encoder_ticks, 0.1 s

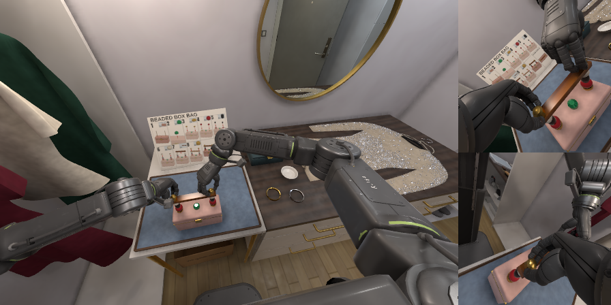R joints 74 27 -85 91 109 -70 -59, 435 -1 1053, -8 -4 -100, -46 89 0, 17, tips 13 24 104, 20 54 105, 5 54 105, -8 34 55, -18 33 49. L joints 54 57 -72 134 36 -72 66, 432 132 1053, -2 -8 -100, -97 22 0, 17, tips 12 -24 104, 20 -54 105, 5 -54 105, -8 -34 55, -18 -33 49. Torso joints 866. Base. Camera 134 -13 1538, 70 -12 -71, -17 -98 0
2888,2354,1079,3081,3294,1246,1380,17,13,24,104,20,54,105,5,54,105,-8,34,55,-18,33,49,2665,2693,1225,3571,2460,1226,2800,17,12,-24,104,20,-54,105,5,-54,105,-8,-34,55,-18,-33,49,866,0,0,2048

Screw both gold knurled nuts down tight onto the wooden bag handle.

2884,2385,1075,3127,3256,1311,1487,0,13,34,101,19,49,104,5,49,103,-8,34,52,-17,34,47,2675,2715,1221,3555,2514,1301,2696,1,13,-34,102,19,-49,104,5,-52,104,-8,-33,53,-17,-33,48,866,0,0,2048
